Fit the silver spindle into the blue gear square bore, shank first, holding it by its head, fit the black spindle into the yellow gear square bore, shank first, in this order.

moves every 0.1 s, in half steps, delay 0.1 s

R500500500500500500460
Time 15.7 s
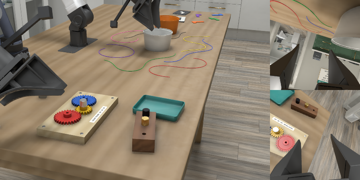C525 R469574402574565483528447420075 L521575542577554465534512593075

R500500504494492504460
R504500510486480507473
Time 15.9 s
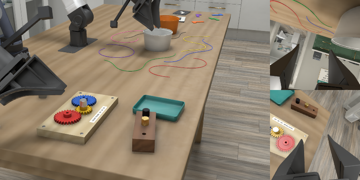C525 R469574402574565483530446422038 L521575542577554465534512593075

R505500515473468513500
R505498519464458516500
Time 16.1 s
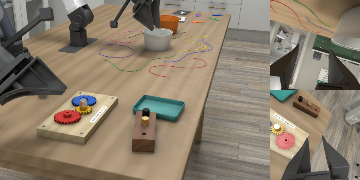C525 R469574404573567485540442429034 L521575542577554465534512593075

R506498524456448519500
R506498524456444519500
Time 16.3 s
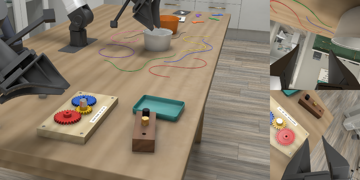C525 R469574406571570487554435446034 L521575542577554465534512593075

R505500526454442518500
R503502525454442518500
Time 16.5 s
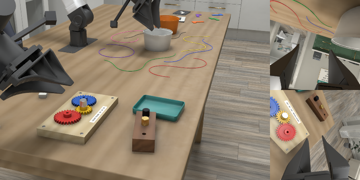C525 R469575409569572490567432469034 L521575542577554465534512593075

R503502525455442516500
R503502525455442516500
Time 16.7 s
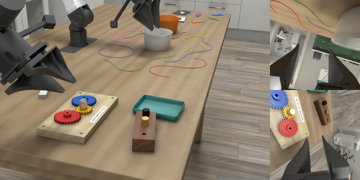C525 R470575411566575493575434494034 L521575542577554465534512593075

R503502525457442515500
R504502523457442515500
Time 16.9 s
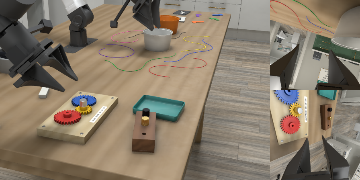C525 R470576414563577494577439519034 L521575542577554465534512593075

R502504522457440515500
R500504526456438513500
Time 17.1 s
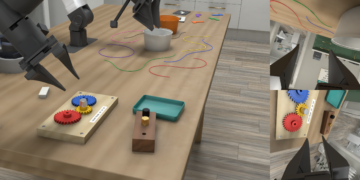C525 R470576416560579495573447543034 L521575542577554465534512593075

R500506526458438514500
R502506527458438514500
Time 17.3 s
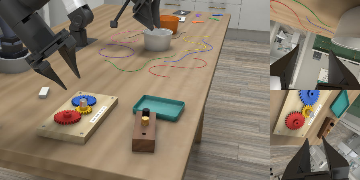C525 R469577419558581497564457564034 L521575542577554465534512593075

R501506524459438512500
R499504523461438511500
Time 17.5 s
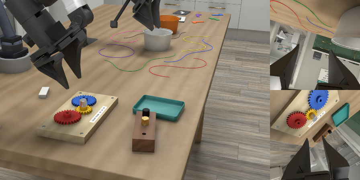C525 R470578421555583497549470582034 L521575542577554465534512593075

R498506521461440511500
R501506520463442511500
